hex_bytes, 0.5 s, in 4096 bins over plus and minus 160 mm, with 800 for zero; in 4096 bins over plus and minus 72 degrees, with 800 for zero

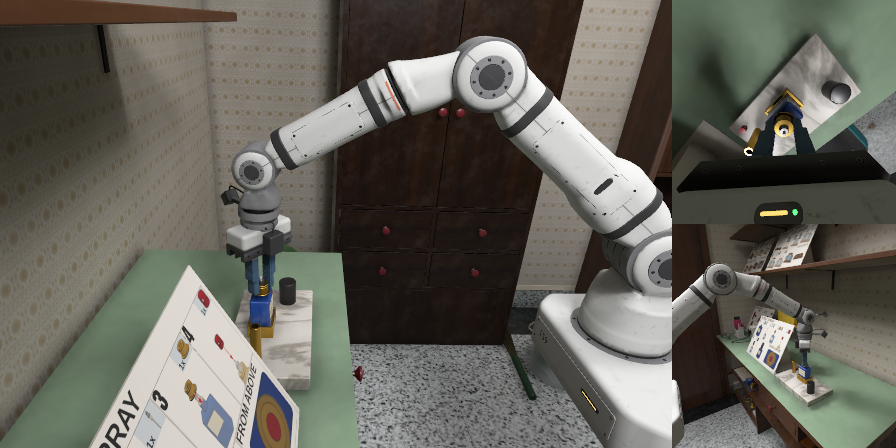R -120 444 714, 0 100 0, 63 0 78, 25. Camera 573, 2 41 91, 100 -4 0

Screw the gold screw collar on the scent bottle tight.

80380A801801801E8BFF3
